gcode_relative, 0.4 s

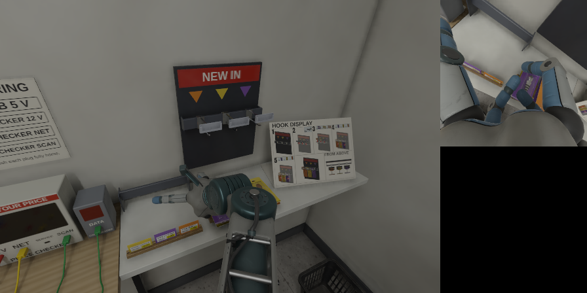R 475 240 162, 63 36 -69, 30 -93 -21, 128, tips 0 -126 136, 35 0 158, 0 21 125, 6 0 145. Base. Camera 30 164 608, 87 1 -50, 1 -100 0

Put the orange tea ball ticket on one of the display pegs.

G91 G1 X-26.0 Y18.4 Z-60.4 A-11.1 B5.8 C5.5 S127.6
